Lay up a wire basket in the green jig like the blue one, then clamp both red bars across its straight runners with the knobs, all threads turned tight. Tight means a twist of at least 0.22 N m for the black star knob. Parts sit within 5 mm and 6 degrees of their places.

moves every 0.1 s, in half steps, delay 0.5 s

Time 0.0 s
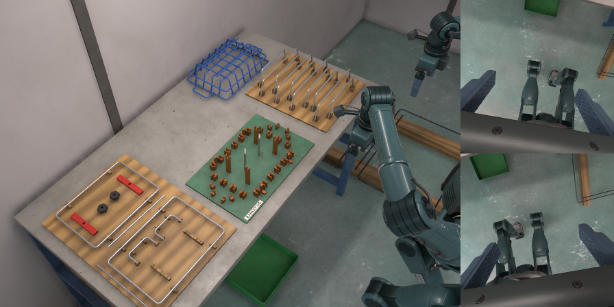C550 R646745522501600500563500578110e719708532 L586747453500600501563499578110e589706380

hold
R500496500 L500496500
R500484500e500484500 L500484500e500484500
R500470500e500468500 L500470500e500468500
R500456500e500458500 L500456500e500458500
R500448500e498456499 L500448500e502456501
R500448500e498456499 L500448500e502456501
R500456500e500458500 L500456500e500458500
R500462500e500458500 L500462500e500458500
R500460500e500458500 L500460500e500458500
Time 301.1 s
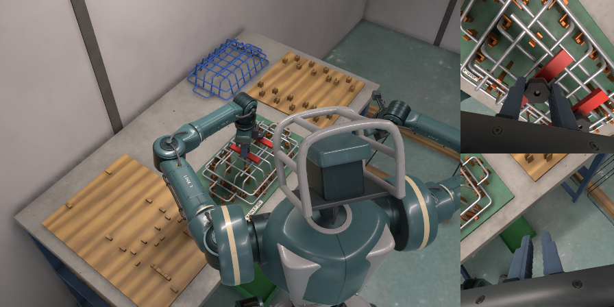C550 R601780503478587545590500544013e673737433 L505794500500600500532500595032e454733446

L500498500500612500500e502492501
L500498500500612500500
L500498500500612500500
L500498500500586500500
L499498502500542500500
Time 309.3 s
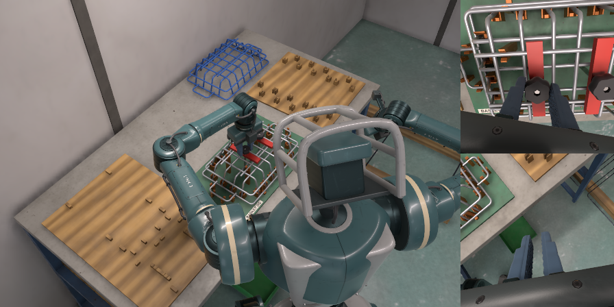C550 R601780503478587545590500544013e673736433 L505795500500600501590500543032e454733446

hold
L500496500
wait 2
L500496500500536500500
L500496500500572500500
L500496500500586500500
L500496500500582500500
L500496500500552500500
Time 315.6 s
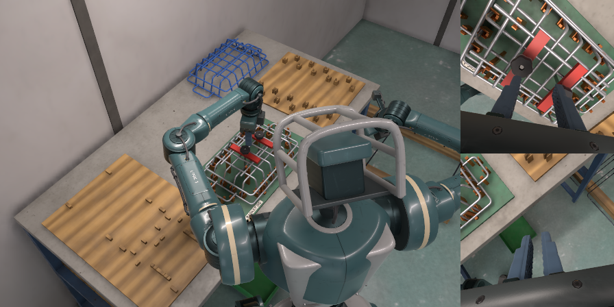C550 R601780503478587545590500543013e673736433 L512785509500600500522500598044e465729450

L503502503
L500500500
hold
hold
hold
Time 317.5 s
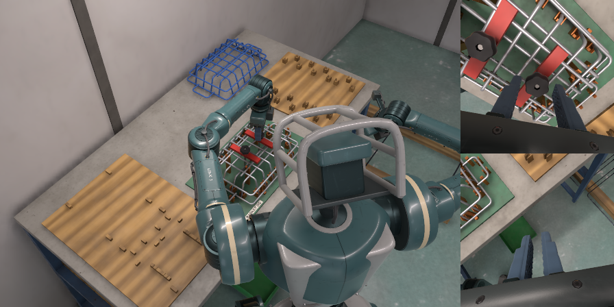C550 R601780503478587545590500544013e673736433 L518792517500600500521500598044e477734454

hold
L500500500500500500460
L500500500500500500460
L500500500500500500460
hold
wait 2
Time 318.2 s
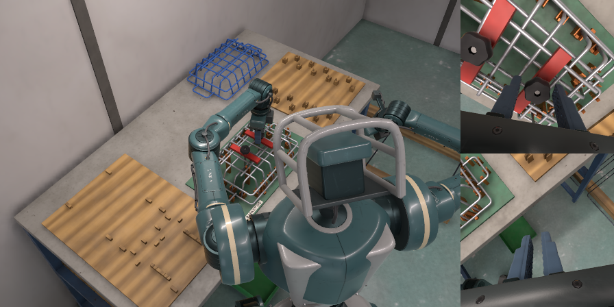C550 R601780503478587545590500544013e673736433 L518795517500600500521500598044e477735454

L500500500500518500500
L500500500500552500500
L500500500500558500500
L500500500500534500500
hold
hold
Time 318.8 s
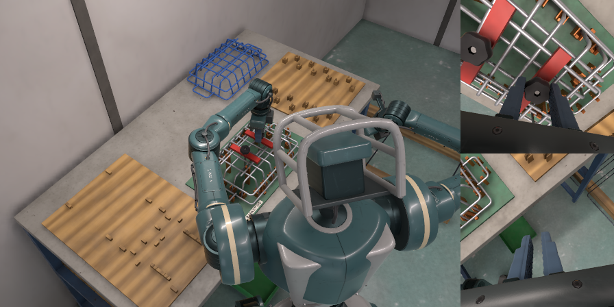C550 R601780503478587545590500544013e673736433 L518795517500600500521499598032e477735454

L500500500500502500527
hold
hold
hold
hold
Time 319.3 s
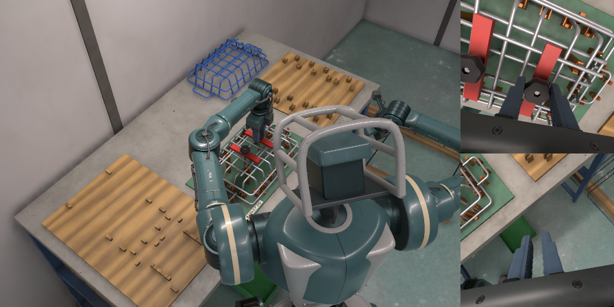C550 R601780503478587545590500544013e673736433 L518795517500600500549500587033e478735454

hold
L500496500
L500480500
L501458498
L498432495
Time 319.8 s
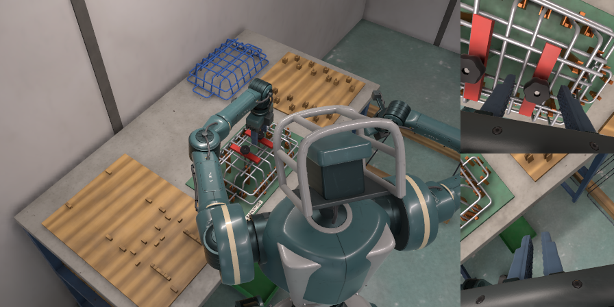C550 R601780503478587545590500544013e673736433 L518795517500600500550500587060e478735454

L497414488
L494408475
L492410464
L490414454
L490422449
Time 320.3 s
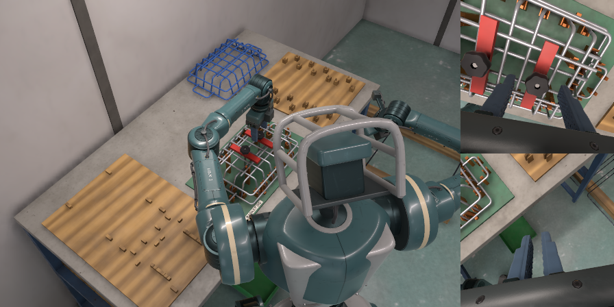C550 R601780503478587545590500544013e673736433 L518786517501600500550499587060e477731454

L491438456
L494456469
L497478483
hold
hold
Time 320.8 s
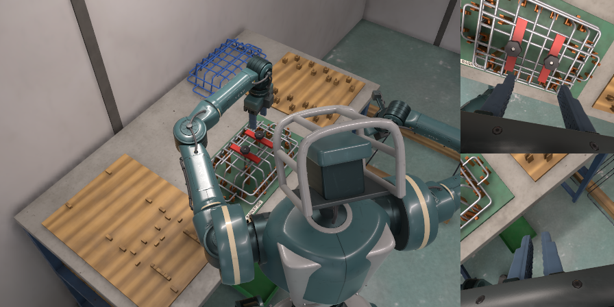C550 R601780503478587545590500544013e673736433 L516765508501600501550499587060e470721451

L500500500
hold
hold
hold
hold
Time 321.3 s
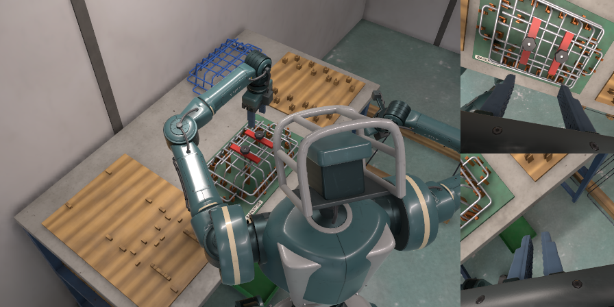C550 R601780503478587545590500544013e673736433 L515757502501600501550499587060e464716448

hold
hold
hold
hold
hold
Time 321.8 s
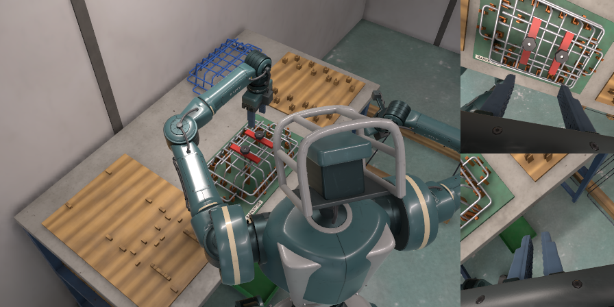C550 R601780503478587545590500544013e673736433 L515757502501600500550499587060e464716448

hold
hold
hold
hold
hold
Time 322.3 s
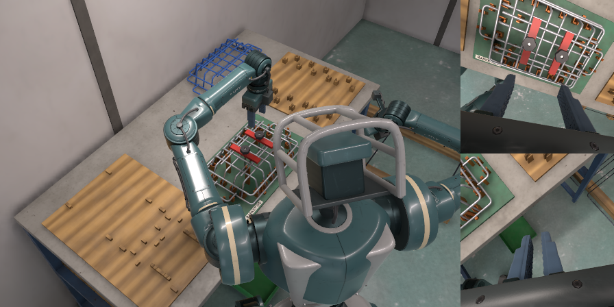C550 R601780503478587545590500544013e673736433 L515757502501600500550499587060e464716448

done
